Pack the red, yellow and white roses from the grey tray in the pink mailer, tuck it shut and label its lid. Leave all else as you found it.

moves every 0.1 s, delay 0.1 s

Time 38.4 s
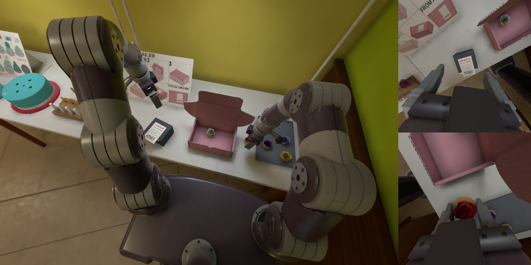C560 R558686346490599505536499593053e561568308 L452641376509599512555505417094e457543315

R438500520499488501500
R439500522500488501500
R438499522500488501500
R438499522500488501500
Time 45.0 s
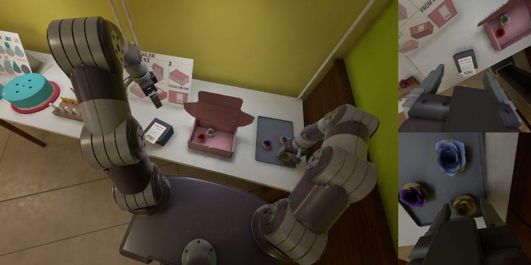C560 R618710335500600499597500475068e599592308 L451641376509599512555505417094e457543314

R500502499501500499497
hold
R500499499500500500497
hold
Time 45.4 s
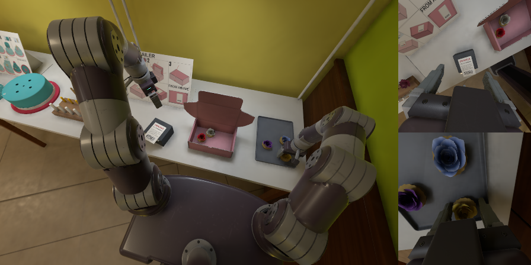C560 R619712335500600500597500475062e599593308 L451641376509599512555505417094e457543314

R499499500500500500497
hold
R500499499500500500497
hold
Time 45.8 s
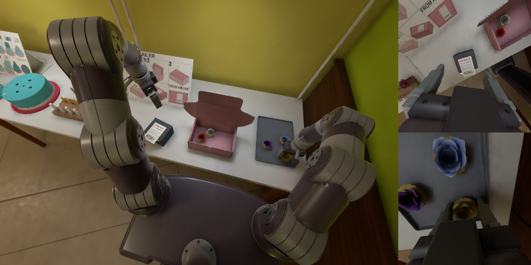C560 R618712335500600500597500475056e599593308 L451641376509599512555505417094e457543314

R500499499500500500497
hold
R499492500500500500497
R499483499
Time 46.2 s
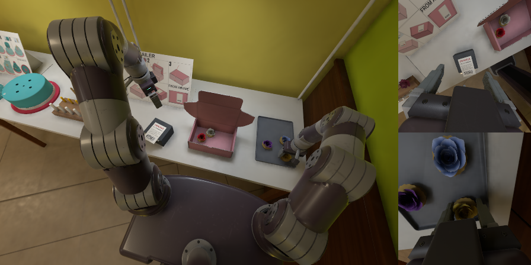C560 R619712335500600500597500475053e599593308 L451641376509599512555505417094e457543314

R494470498500498500500
R486459497500494500500
R470461494500486500500
R453473490500478501500
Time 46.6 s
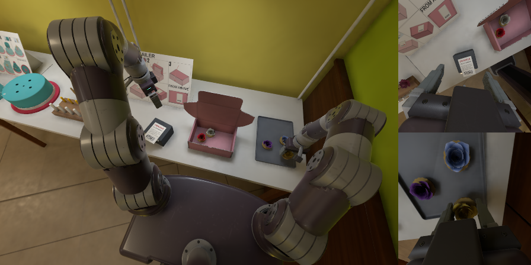C560 R616700335500600500598500478053e595582306 L451641376508599512555505417094e457543314

R443482489499473501500
R441486488497472502500
R442487489497472502500
R442488491498472502500
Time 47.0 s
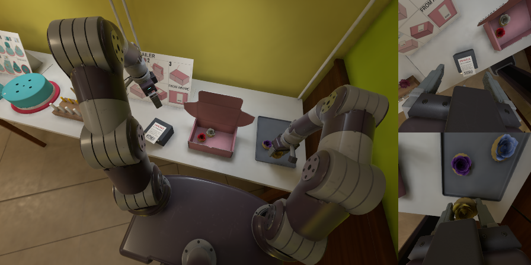C560 R591690330500600498598500519053e578568306 L452641376509599512555505417094e457543314

R443489497499472502500
R445491505500472501500
R447493515500472501500
R450496525501472501500
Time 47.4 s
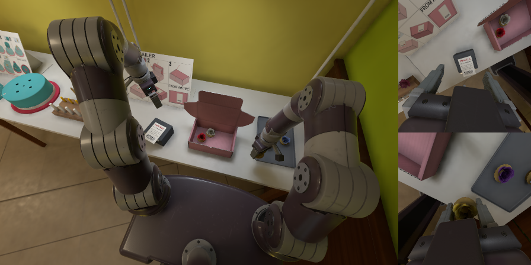C560 R568686331501600497583501557053e562565307 L452641376509599512555505417094e457543314

R452498533501471502500
R454499537501471502500
R455500539502472502500
R456500538502473501500
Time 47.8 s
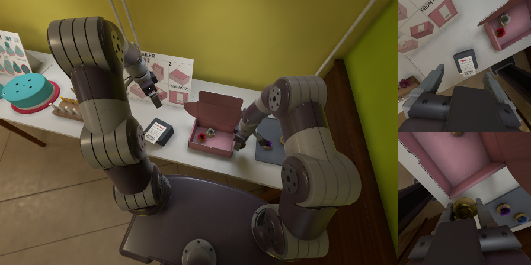C560 R548686345501600498553501585053e549569312 L452641376509599512555505417094e457543314

R463500532501478501500
R474499522501485501500
R486499512501491501500
hold
